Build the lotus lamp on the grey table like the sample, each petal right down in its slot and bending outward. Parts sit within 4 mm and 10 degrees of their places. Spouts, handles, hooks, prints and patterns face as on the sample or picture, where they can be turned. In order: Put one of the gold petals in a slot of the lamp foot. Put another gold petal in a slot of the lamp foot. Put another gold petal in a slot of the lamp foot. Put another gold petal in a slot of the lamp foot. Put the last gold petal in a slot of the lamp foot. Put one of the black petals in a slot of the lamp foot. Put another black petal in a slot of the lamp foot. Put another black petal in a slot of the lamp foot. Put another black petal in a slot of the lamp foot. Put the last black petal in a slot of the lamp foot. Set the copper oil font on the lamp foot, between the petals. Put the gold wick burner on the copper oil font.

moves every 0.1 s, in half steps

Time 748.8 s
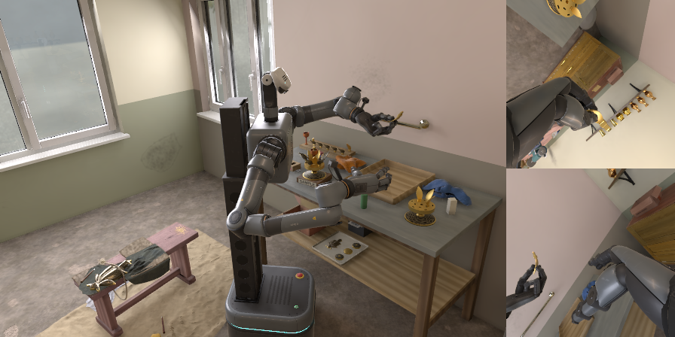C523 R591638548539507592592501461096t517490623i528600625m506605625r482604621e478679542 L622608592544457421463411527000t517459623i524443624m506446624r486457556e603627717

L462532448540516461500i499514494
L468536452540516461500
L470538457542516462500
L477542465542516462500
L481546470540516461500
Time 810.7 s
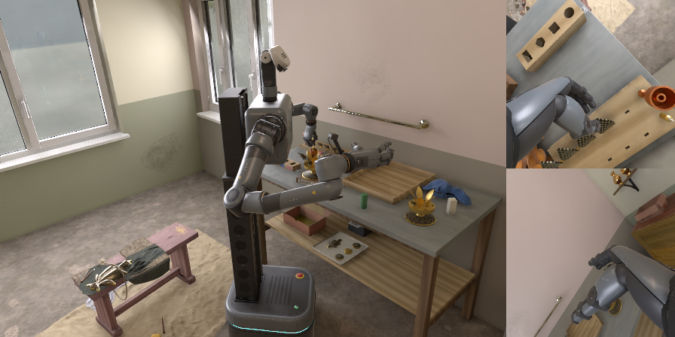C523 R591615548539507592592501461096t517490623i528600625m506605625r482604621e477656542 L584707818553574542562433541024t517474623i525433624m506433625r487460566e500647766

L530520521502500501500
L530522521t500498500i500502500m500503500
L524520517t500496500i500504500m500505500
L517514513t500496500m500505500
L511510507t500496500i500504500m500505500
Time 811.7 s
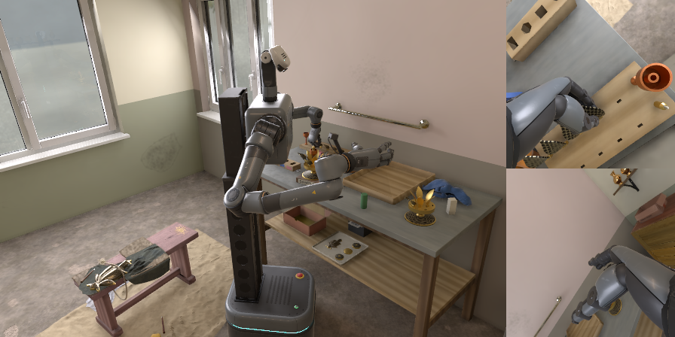C523 R591615548539507592592501461096t517490623i528600625m506605625r482604621e477656542 L592713823552574542562433541004t517464623i524442625m506445625r487460566e510649768

Lt500496500i500505500
Lt500496500i500505500
Lt499500500i500502500
Lt501491497i500503498m500506497r500500499
Lt502481492i499507496m500510494r500500497
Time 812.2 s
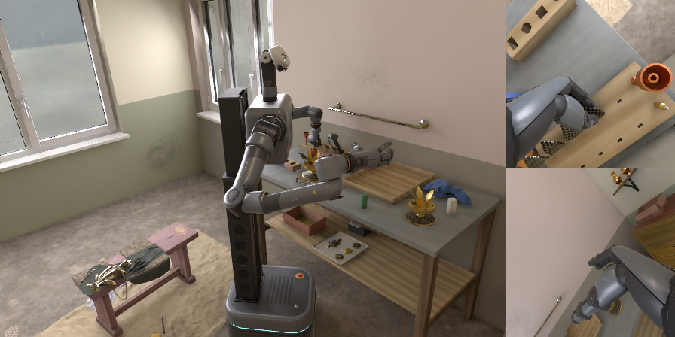C523 R591615548539507592592501461096t517490623i528600625m506605625r482604621e477656542 L592713823552574542562433541000t517463624i524446625m506448625r487460566e510649768

L499496502499500502500t503475489i499511495m500513493
L499488502m500512493r500500497
L499474502m500513493r500500497
L500458500
L500440500i499512495r500500497e494484507
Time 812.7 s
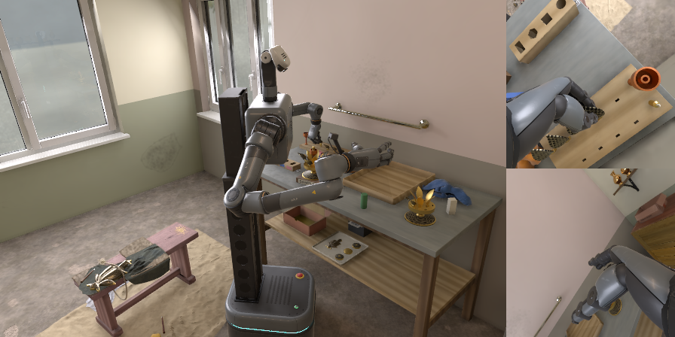C523 R591615548539507592592501461096t517490623i528600625m506605625r482604621e477656542 L592706824552574542562433541000t517460623i524446624m506449625r487460561e510647769

L500424500e493478509
L501410502r500499497e496468513
L502400501e496464513
L498402491e493468511
L496410478i499511495r500499499
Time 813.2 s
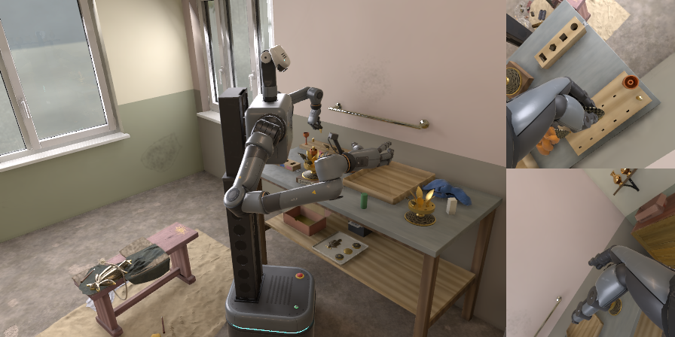C523 R591616548539507592592501461096t517490623i528600625m506605625r482604621e477656542 L591681822552574542562433541000t517461623i524446624m506449625r487459558e508639772

L494428455
L490450431
L485474417
L487490413
L489500433
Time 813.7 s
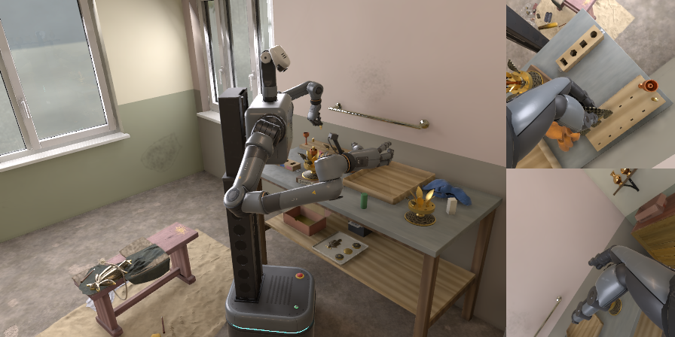C523 R591615548539507592592501461096t517490623i528600625m506605625r482604621e477656542 L588671803552574543562433540000t517461623i524446624m506449625r487458557e501637770

L493502459
L497502481
Le501512496
hold
hold
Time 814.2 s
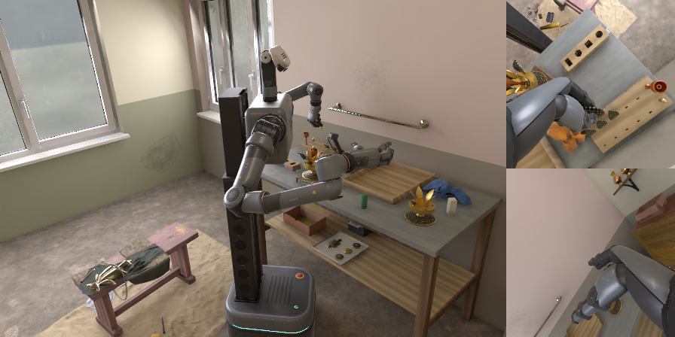C523 R591615548539507592592501461096t517490623i528600625m506605625r482604621e477656542 L588672799552574542562433541000t517461623i524446624m506449625r487458557e499639769

B500500499
B500500492
B500500479
R499500498 L502500499 B500500463
B500500449
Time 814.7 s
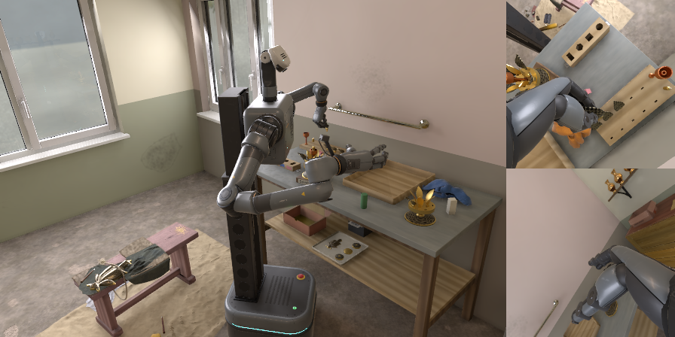C523 R583615542546507589589501454096t517490623i528600625m506605625r482604621e471656543 L598672792555574538565433536000t517461623i524446624m506449625r487458557e506639769

B500500438
R499500498 L501498498 B500500431
R498500499 B500500427
B500500426
R498500499 L500500500 B500500429
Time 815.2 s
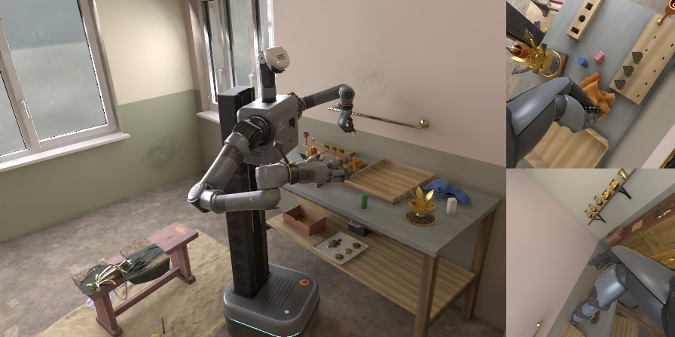C523 R551616524567507574574501433096t517490623i528600625m506605625r482604621e444656554 L631672762563574523572433518000t517461623i524446624m506449625r487458557e535639764

B500500435
B500500443
B500500454
R501500502 B500500468
L499500502 B500500484
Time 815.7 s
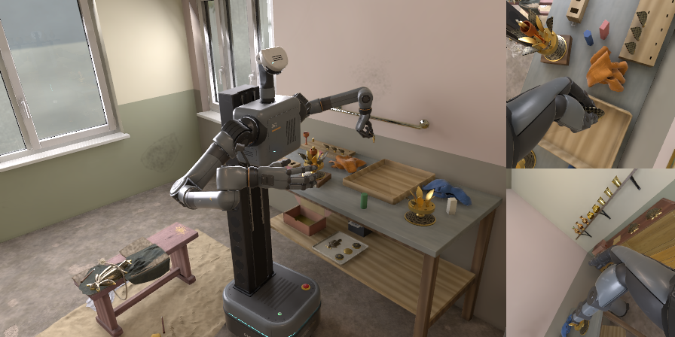C523 R527616517579507561561501421096t517490623i528600625m506605625r482604621e426656567 L648672736566574511574433505000t517461623i524446624m506449625r487458557e556639755

R504498501 L496500505
R504498501
hold
hold
hold
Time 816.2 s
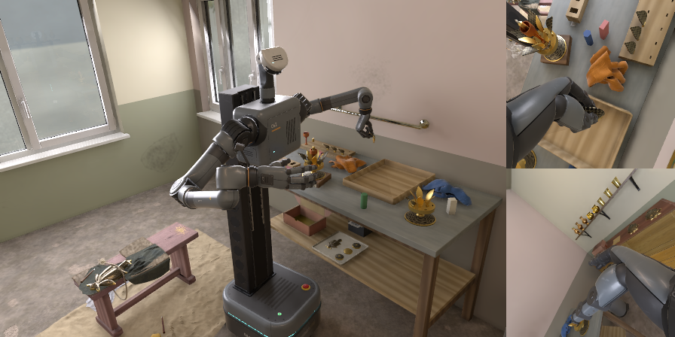C523 R527615517579507561561501421096t517490623i528600625m506605625r482604621e425656567 L648672737566574511574433505000t517461623i524446624m506449625r487458557e556639755

L504500487500506500500
L509500474500514500500
L516500459500526500500
L517502445500536500500
L521502431500546500500
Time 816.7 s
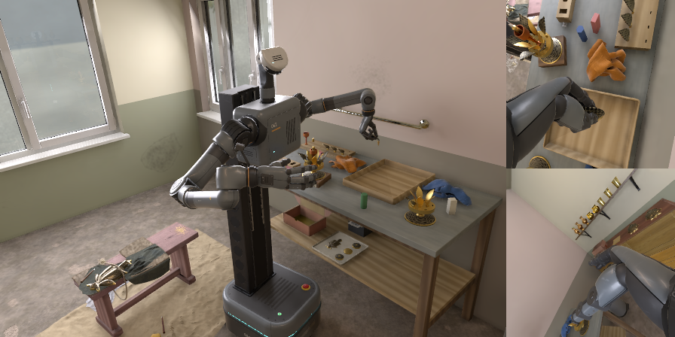C523 R527615517579507561561501421096t517490623i528600625m506605625r482604621e425656567 L651672726567574497574433488000t517461623i524446624m506449625r487458557e560638754

L525502426499550502500
L528502423499552502500
L529504419498554501500
L528504421499554502500
L528502421500554500500
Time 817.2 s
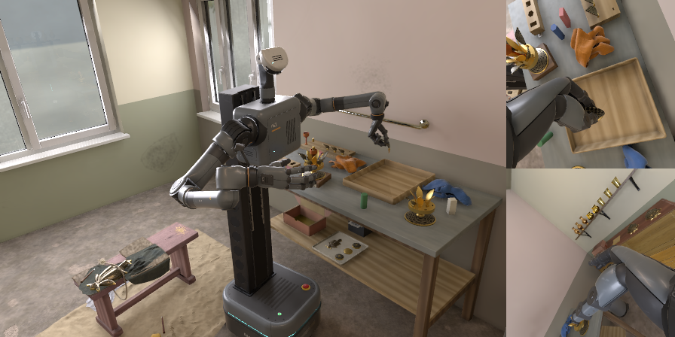C523 R527615517579507561561501421096t517490623i528600625m506605625r482604621e425656567 L658673706557576468562435457000t517461623i524446624m506449625r487458557e572635752

L530502421500554500500
L529502419499554502500
L531504419499554502500
L531504419500552500500
L531502419500552500500e558490462
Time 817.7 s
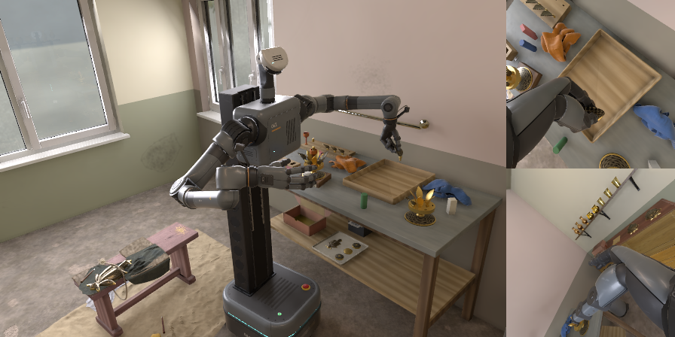C523 R527615517579507561561501421096t517490623i528600625m506605625r482604621e425656567 L666675681531577444531436429000t517461623i524446624m506449625r487458557e588629744

L531502417500554500500e560496454
L530504415500554500500
L530502415500554500500
L530502415500554500500
L530504413500554500500
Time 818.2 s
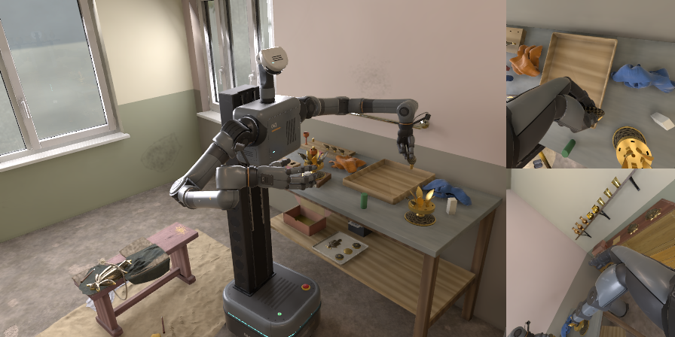C523 R527615517579507561561501421096t517490623i528600625m506605625r482604621e425656567 L673675661503578437497437422000t517461623i524446624m506449625r487458557e605630730

L531504411501554498500
L531502411501554498500
L528504412501552498500
L525508416501550498500
L517518422501542498500
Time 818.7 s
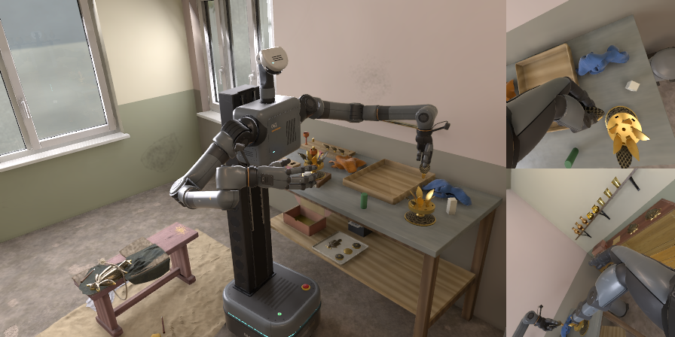C523 R527615517579507561561501421096t517490623i528600625m506605625r482604621e425656567 L680677636470578445457438434000t517461623i524446624m506449625r487458557e617634707

L508532432501532498500
L496550447498520499500
L486560459498510499500
L483558472e492532483
L486550482
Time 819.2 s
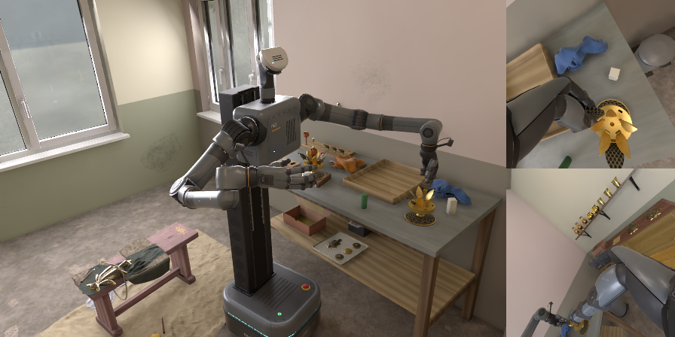C523 R527615517579507561561501421096t517490623i528600625m506605625r482604621e425656567 L679690624463578450449438441000t517461623i524446624m506449625r487458557e619639696

L492532492
L497516497
L498506499
hold
hold
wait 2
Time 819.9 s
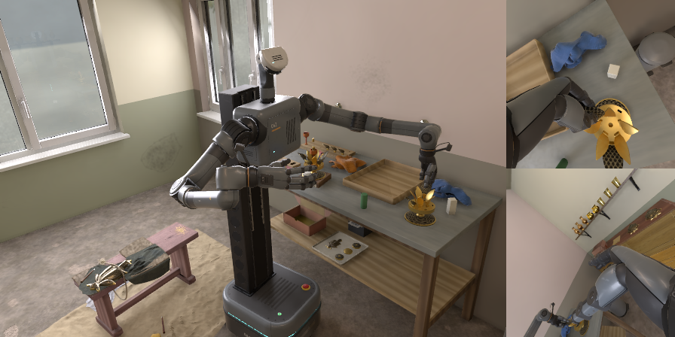C523 R527615517579507561561501421096t517490623i528600625m506605625r482604621e425656567 L678694623464578449449438441000t517461623i524447624m506449625r487458557e618641695

hold
hold
L502502501500502500500
L503504503498502499500
L505504505497504497500
L507504506497504497500
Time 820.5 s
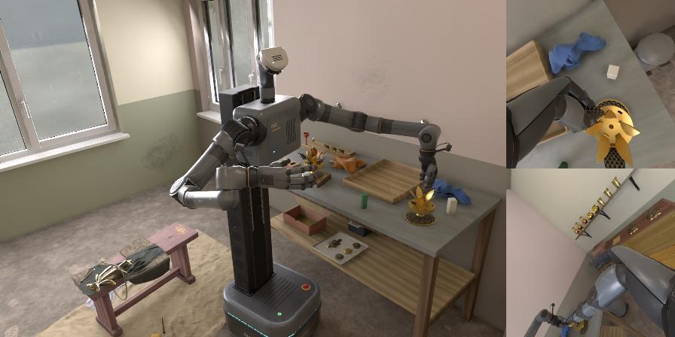C523 R527615517579507561561501421096t517490623i528600625m506605625r482604621e425656567 L679695624464578449447438443000t517461623i524446624m506449625r487458557e618642696

L505504505496502499500
L501506502
L500508500
L498508499
L498510501
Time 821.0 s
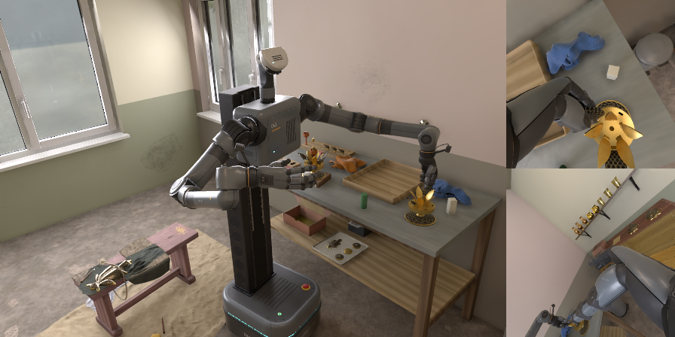C523 R527615517579507561561501421096t517490623i528600625m506605625r482604621e425656567 L679697624463577448446437444000t517461623i524446624m506449625r487458557e617642696

L500510500
L500510500
L500510500
L500512500
L500510500
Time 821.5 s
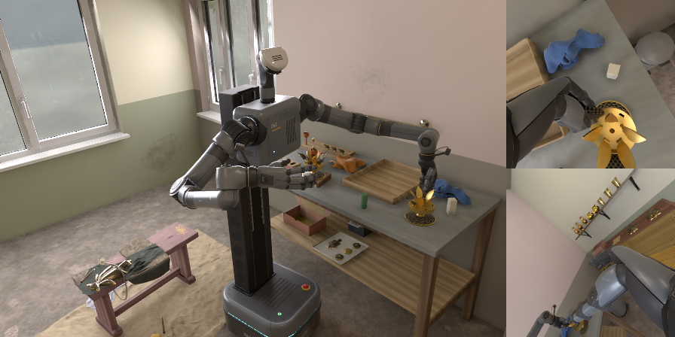C523 R527615517579507561561501421096t517490623i528600625m506605625r482604621e425656567 L679700624463577448446437444000t517461623i524446624m506449625r487458557e617643696

L499506502
hold
L500502500
hold
hold
L500502500
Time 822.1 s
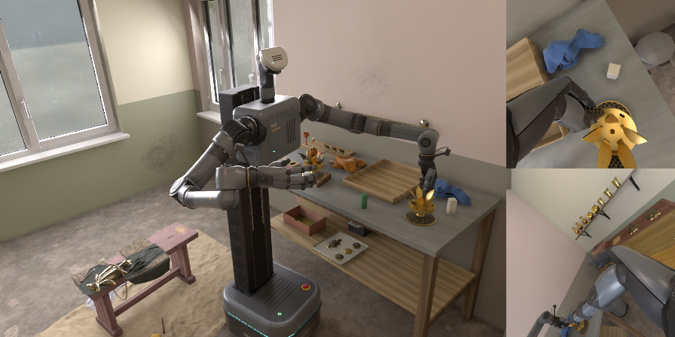C523 R527615517579507561561501421096t517490623i528600625m506605625r482604621e425656567 L679701624464577448446437444000t517461623i524447624m506449625r487458557e617644696

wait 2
L500500500t502482493i499508497m500510494r500499499
Lt501494498i500503499m500503498r500500499
Lt500501500i500499500m500499500r500501500
Lt500501500i500499500m500499500r500501501
Lt500501500i500498500m500498500
Lt500502500i500498500m500498500
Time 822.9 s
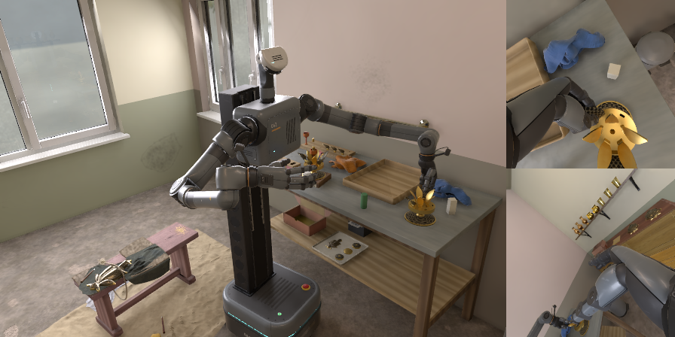C523 R527615517579507561561501421096t517490623i528600625m506605625r482604621e425656567 L679701624463577448446437444000t517463623i524445624m506448625r487458557e617644696

Lt500506500i501494500m500493500r500500501
Lt500512500i501489500m500486500r500501505
L500498500t500509500r500501505
Lr500501506
Lr500500505
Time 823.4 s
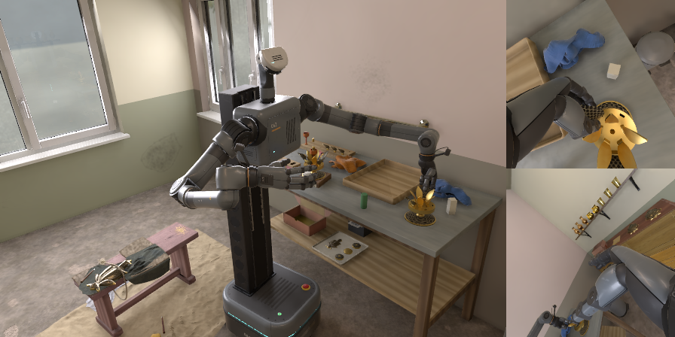C523 R527615517579507561561501421096t517490623i528600625m506605625r482604621e425656567 L679701624463577448446437444023t517473623i525434624m506433625r487460563e617644696

hold
L503494505r500500502
L506488510
L512480518
L518472524
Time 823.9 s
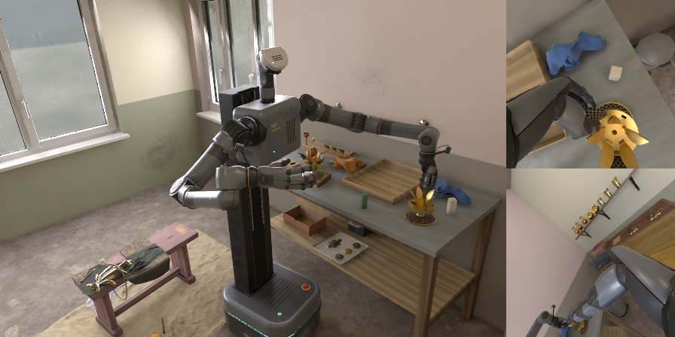C523 R527615517579507561561501421096t517490623i528600625m506605625r482604621e425656567 L680698626464577448446437444025t517474623i525433624m506433625r487460566e617642697

L522460527
L520448526500498500500
L512438526500494500500
L500430529501486502500
L485426539500478506500e493482542
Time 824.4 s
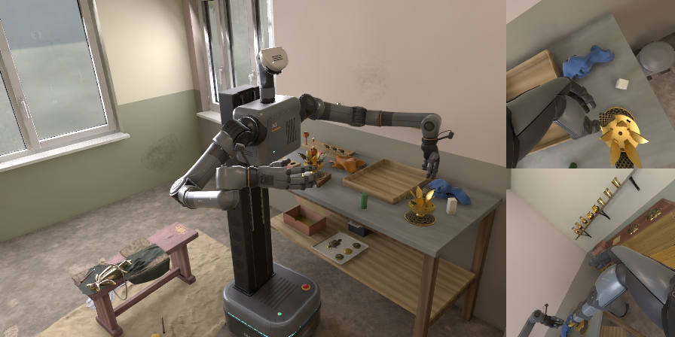C523 R527615517579507561561501421096t517490623i528600625m506605625r482604621e425656567 L684684634466577446450437441025t517474623i525433624m506433625r487460566e618636702

L471432554497474510500
L458442576494470513500
L452452592496468515500
L452458599498468514500
L454458597499470510500e452466582
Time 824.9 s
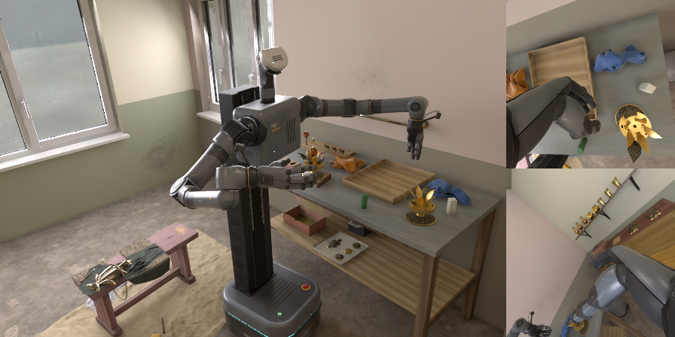C523 R527615517579507561561501421096t517490623i528600625m506605625r482604621e425656567 L673668654475573436474431432025t517474623i525433624m506433625r487460566e610630723

L461460595502472507500e451462574
L468462593508474502500e451460563
L475462591511476497500e449466557
L480466588513478491500e449486548
L484468589514476487500e448496544
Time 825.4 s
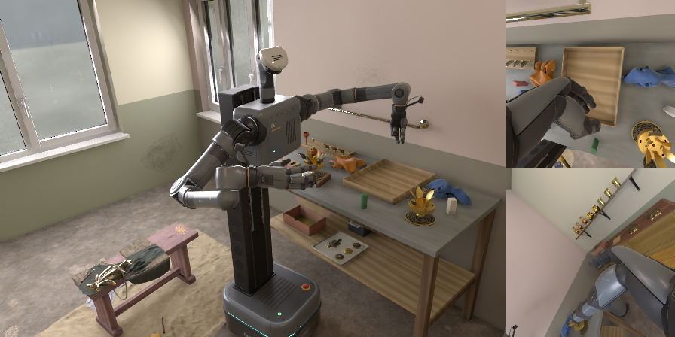C523 R527615517579506561561501421096t517490623i528600625m506605625r482604621e425656567 L666658678492577437490437423025t517474623i525433624m506433625r487460566e596621740

L487472594513474483500e445494543
L487474598514470479500e436504545
L486478602513466477500e430510543
L483484607511462476500e422516541
L479490613509460475500e415526537
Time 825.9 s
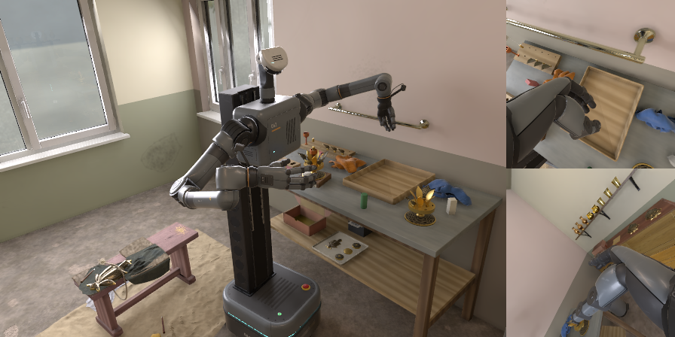C523 R527615517579506561561501421096t517490623i528600625m506605625r482604621e425656567 L663651704524582448502446416025t517474623i525433624m506433625r487460566e578623751

L472498617503454476500
L466506617498452477500
L458512615493450481500
L450518613490450485500e409558500
L445524609485450488500e414560489
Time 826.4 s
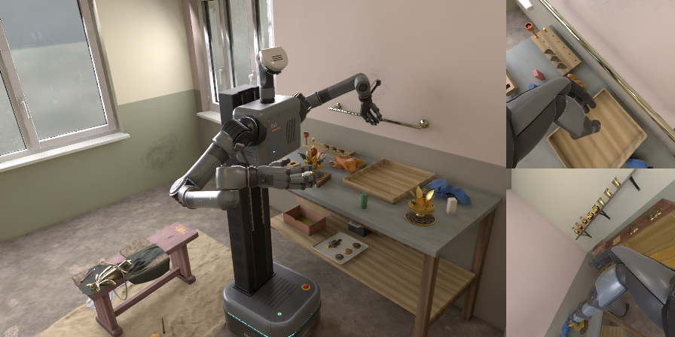C523 R527615517579507561561501421096t517490623i528600625m506605625r482604621e425656567 L655652732556574462525441423025t517474623i525433624m506433625r487460566e553636756

L439528608482450491500e417550483
L432532604478450496500e424538481
L427536600475452499500e429534478
L421540599473452501500e434530476
L416542595472454503500e440524475
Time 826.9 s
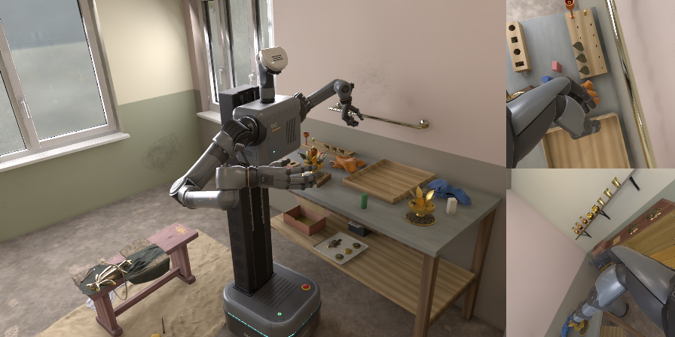C523 R527615517579507561561501421096t517490623i528600625m506605625r482604621e425656567 L635661764575563481552426458025t517474623i525433624m506433625r487460566e532647750

L412544592472456505500e449520475
L412544592472458505500e458512480
L410546591471460507500e465506484
L410548587473462509500e474502489
L411550581473464509500e481500493
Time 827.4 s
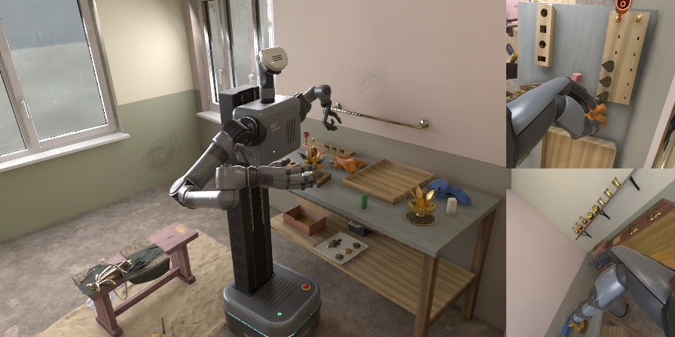C523 R527615517579507561561501421096t517490623i528600625m506605625r482604621e425656567 L611674790577564493564423503025t517474623i525433624m506433625r487460566e522650745

L412554577475464508500e488498497
L424566566479468509500e493502496
L439574548483472508500e500508494
L463576529490476506500e503516490
L486574515498484501500e504522487
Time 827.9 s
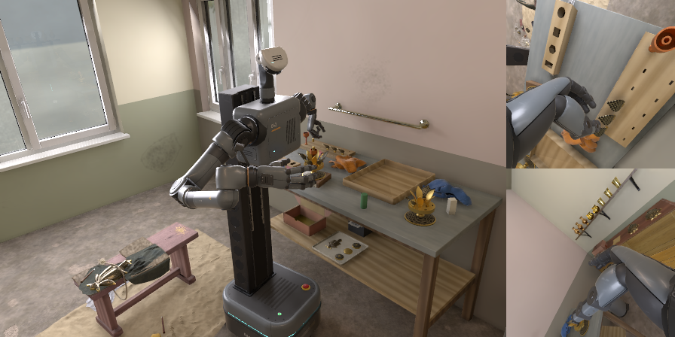C523 R527615517579507561561501421096t517490623i528600625m506605625r482604621e425656567 L593690805574567501563430533025t517474623i525433624m506433625r487460566e520652743

L499564504500492500500e506522487
L500554500e507518489
L500536500
L500522500
L501510498
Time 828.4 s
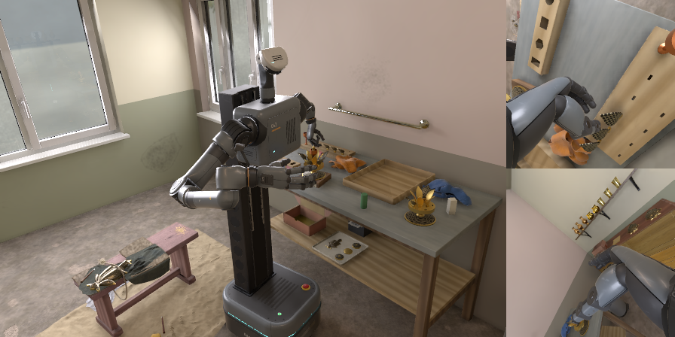C523 R527615517579507561561501421096t517490623i528600625m506605625r482604621e425656567 L592704806574567505561430537025t517474623i525433624m506433625r487460566e522656741

hold
hold
hold
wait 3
L503502503
L509506507
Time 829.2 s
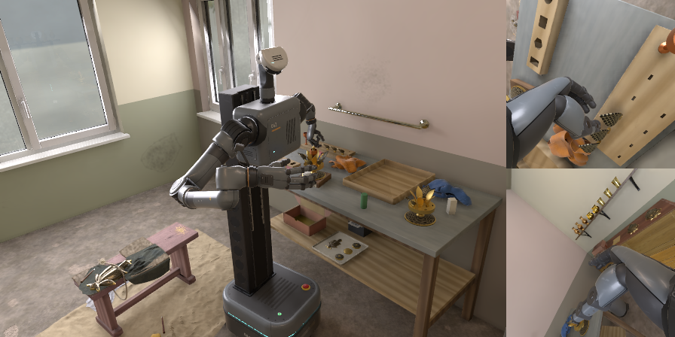C523 R527615517579506561561501421096t517490623i528600625m506605625r482604621e425656567 L593705807574567505561430537025t517474623i525433624m506433625r487460566e522656741

L515514512
L520520518
L523524521
L523524521t500498501i500501501m500503500
L520520516t500496501i500503501m500505500
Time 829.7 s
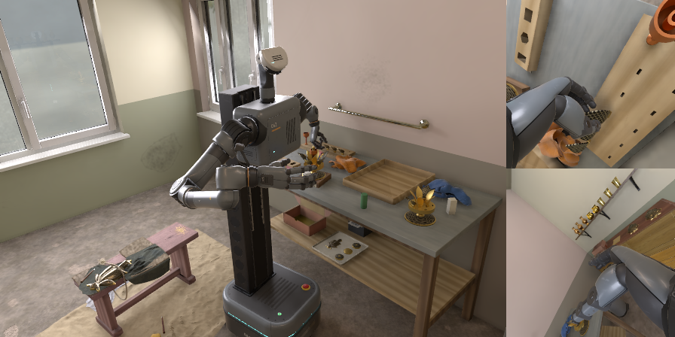C523 R527615517579507561561501421096t517490623i528600625m506605625r482604621e425656567 L599711811574567504561430537023t517473624i525433625m506434625r487460566e529655745

L515514512t500496500i500504500m500505500
L508510508502498501500t500494500i499506500m500506500
L505506505t500494500i499506500m500506500
Li499506500m500506500
L502500501t500495500i499507500m500506500
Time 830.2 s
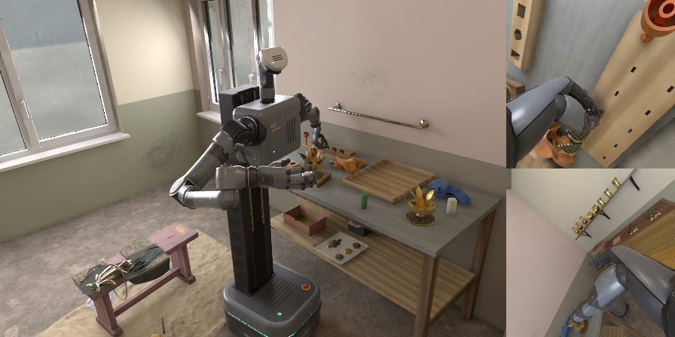C523 R527615517579507561561501421096t517490623i528600625m506605625r482604621e425656567 L600713813574568505561430537007t517466624i525442625m506443625r487460566e533655746

Lt500494500i499506500m500506500
Lt500494500i499506500m500505500
Lt500494499i500504499
Lt501490496i499506497m500505497r500500499
Lt502481492i499510495m500509494r500500497
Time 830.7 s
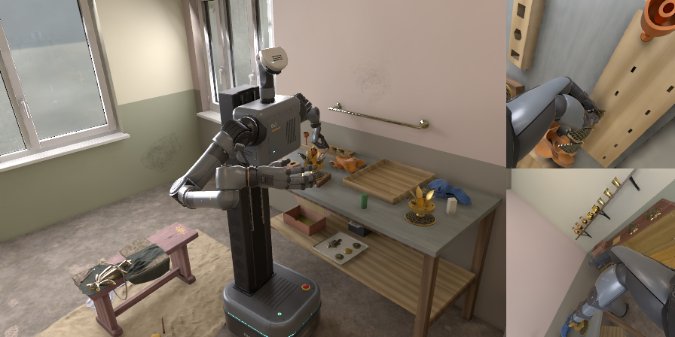C523 R527615517579507561561501421096t517490623i528600625m506605625r482604621e425656567 L600713813574568505561430537000t517461624i524446625m506448625r487460566e533655746

Lt503474487i499514493m500512492
Lt503475488i499514494r500500497
L499494498r500500497
L499486498t504476489i499514494
L499472498r500500497
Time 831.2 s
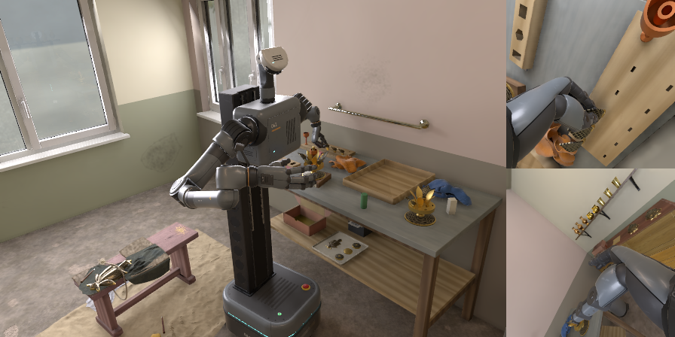C523 R527615517579507561561501421096t517490623i528600625m506605625r482604621e425656567 L600712813574568505561430537000t517460623i524446625m506448624r487460561e532655746

L499458498e493494502
L500440500i499515494r500499497e492488506
L502426501e490480512
L504416499498502499500e492474514
L508416494498504499500r500499498e496474513
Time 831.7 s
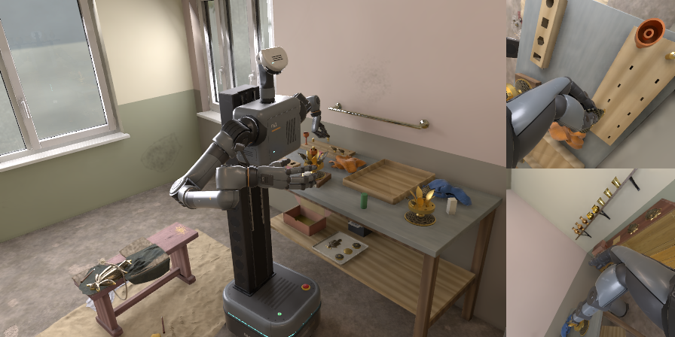C523 R527615517579507561561501421096t517490623i528600625m506605625r482604621e425656567 L601693812574567504561430537000t517460623i524447625m506448624r487459558e530651748

L526430480496508499500e507482512
L545454465496510499500
L566468441504516499500
L577474424513522497500
L580472412522526496500e507518489
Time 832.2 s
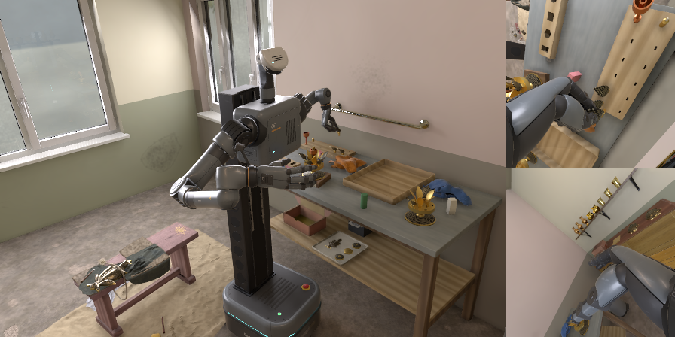C523 R527615517579507561561501421096t517490623i528600625m506605625r482604621e425657567 L616681798574567498565428524000t517460623i524447625m506448624r486458556e532649749

L580462404526528495500e508516492
L575454400527532493500e511508497
L571446401527534491500e513500504
L564440402527536491500e517494507
L559436400524538488500
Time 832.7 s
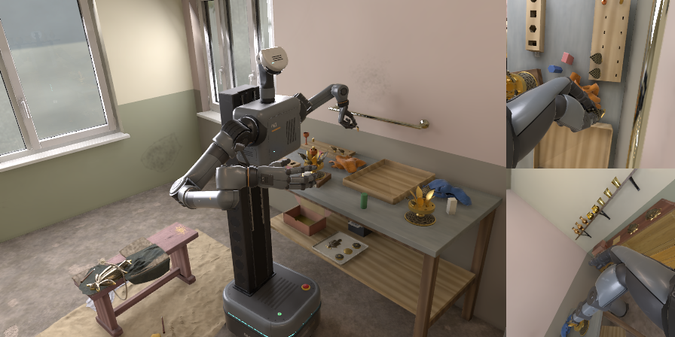C523 R527615517579507561561501421096t517490623i528600625m506605625r482604621e425656567 L634669774577563493562423488000t517460623i524447625m506448624r486458556e535651749

L557430398522542487500
L553430398518542486500
L551432398514542487500e542486512
L547438399511542489500e552488508
L547442397507540491500
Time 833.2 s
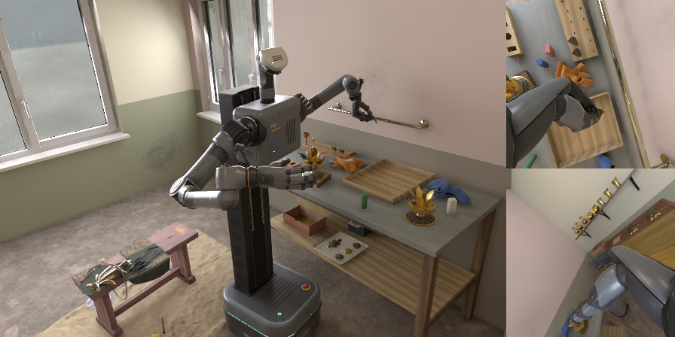C523 R527615517579507561561501421096t517490623i528600625m506605625r482604621e425656567 L649649742577557471539422452000t517460623i524447625m506448624r486458556e545646752

L545450396502538494500
L543462398498534499500e567468506
L543474398495528505500e566452508
L541488395489524509500e570456501
L540500393486520515500
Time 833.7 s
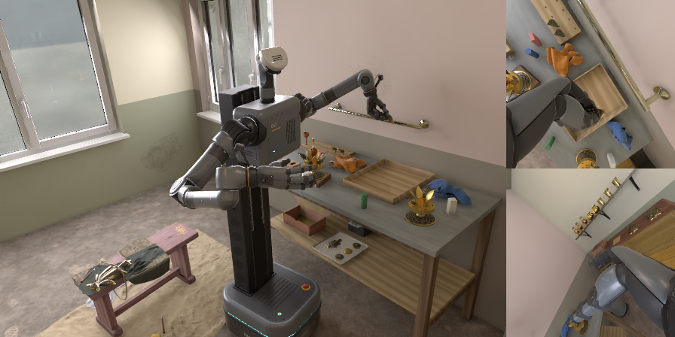C523 R527615517579507561561501421096t517490623i528600625m506605625r482604621e425656567 L661642712563557448528421446000t517460623i524447625m506448624r486458556e564636754

L539510390485516519500
L535520387483514522500
L529528386485514525500
L522536382484514527500t504476490i499516493m500511495r500499500
L514540381484512527500
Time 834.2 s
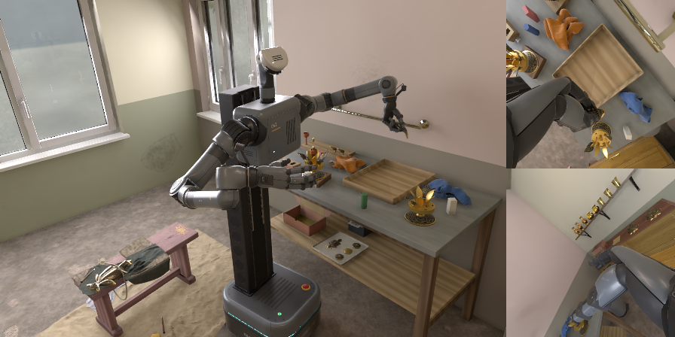C523 R527615517579507561561501421096t517490623i528600625m506605625r482604621e425656567 L668649681542561433539421453000t517460623i524447625m506448624r486457556e586628746

L506544379486514527500
L498546379489518524500
L490548377494522523500
L477552380497524518500e562520432
L468556383502526515500e553544428
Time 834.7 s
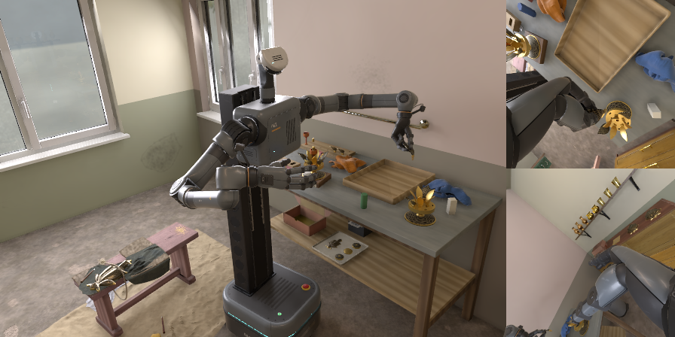C523 R527615517579507561561501421096t517490623i528600625m506605625r482604621e425656567 L666660651518564425546427450000t517461623i524447625m506449625r486457556e605625731

L462564396506528510500
L460566410509526507500
L471566432510520503500
L483566450511516499500
L499570465507508498500
